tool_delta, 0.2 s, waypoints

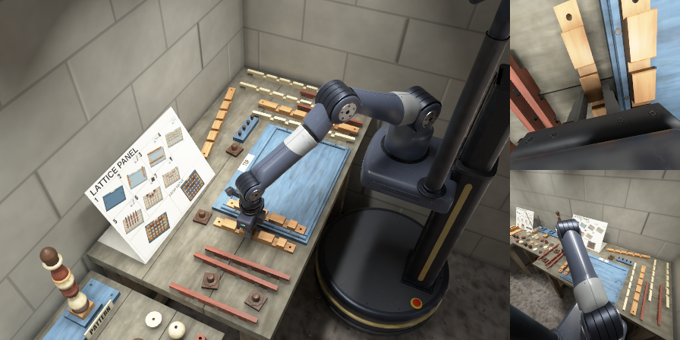R -20 1204 845, 0 100 0, 40 0 92, 29. Base. Camera 1227, 0 73 68, 100 1 0

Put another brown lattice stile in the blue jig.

R500500495500500500471 B500500500
